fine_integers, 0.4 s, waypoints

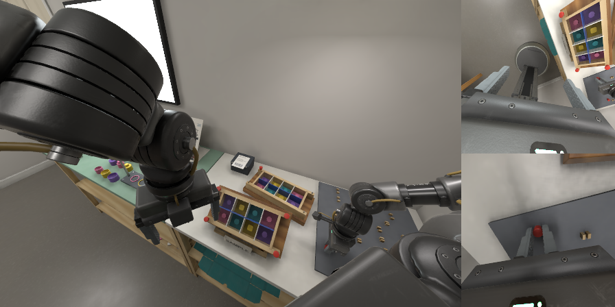R 212 -492 887, 0 0 -100, 62 -78 0, 19. L 316 -20 1240, 0 0 -100, 0 -100 0, 110. Base. Camera 130 -36 1548, 73 -32 -60, -40 -91 0
21196,-49234,88734,29661,10330,-86,1853,31600,-1976,123965,-31413,4,6,11000,0,0,0

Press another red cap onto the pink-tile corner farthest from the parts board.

21319,-49236,89718,29664,10324,-77,17,31604,-1945,123964,-31411,5,4,11000,4,0,2
